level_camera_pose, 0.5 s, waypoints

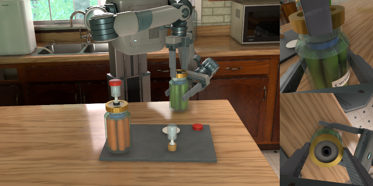R 156 427 1450, 0 100 0, 68 0 74, 74. L 141 528 1436, -69 31 -65, -68 0 73, 89. Base. Camera 1514, -1 34 94, 100 4 0
R539607613500600500568500574074 L535632609431531435432500573089 B500500500

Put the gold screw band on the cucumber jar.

R539607612500600500597500474065 L535632609431531435432500573079
